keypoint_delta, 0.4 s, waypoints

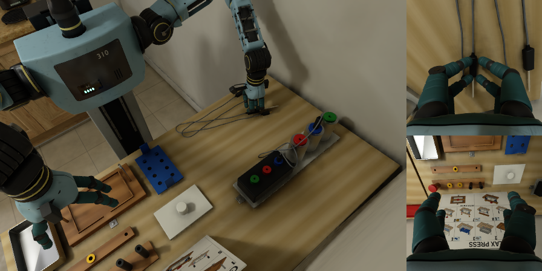R -282 460 165, 0 100 0, 82 0 57, 112, tips 19 -66 131, 19 66 131, -19 66 131, -19 -66 131. L 126 742 668, 0 100 1, -21 -1 98, 9, tips 19 14 129, 19 -11 128, -19 -9 128, -19 11 128. Base. Camera 776, -7 81 59, 100 9 0

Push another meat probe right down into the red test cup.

R500500500500500500500500500 L501518500497501513502501488t500505502i500492503m500491503r500509503 B500500500
